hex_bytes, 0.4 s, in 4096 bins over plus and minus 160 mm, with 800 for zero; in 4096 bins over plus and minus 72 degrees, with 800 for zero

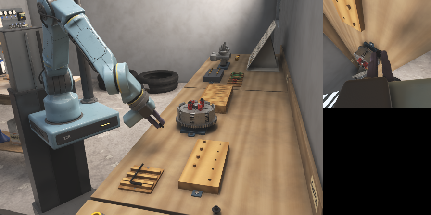R -25 369 858, 58 80 18, -80 59 -5, 9. Base. Camera 460, -2 35 94, 100 5 0

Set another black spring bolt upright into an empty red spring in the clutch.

70E6337E97077F3283FFF800800800
